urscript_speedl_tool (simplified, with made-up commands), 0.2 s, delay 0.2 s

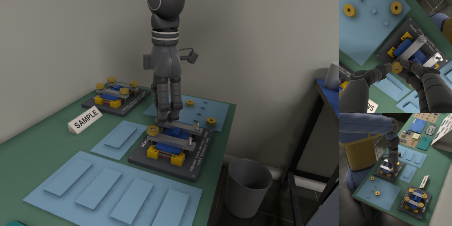R -6 285 500, 0 100 -1, 32 -1 -95, 17, tips 0 -20 176, 15 20 177, -15 19 178. Camera 1157, 2 50 87, 100 -4 0

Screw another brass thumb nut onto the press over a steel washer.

speedl(in_tool([0.006, -0.001, 0.000, 0.03, 0.00, 1.77]), a=5)
rq_move(252)
set_thumb([0.000, 0.000, 0.000])
set_index([0.000, 0.000, 0.000])
set_middle([0.000, 0.000, 0.000])
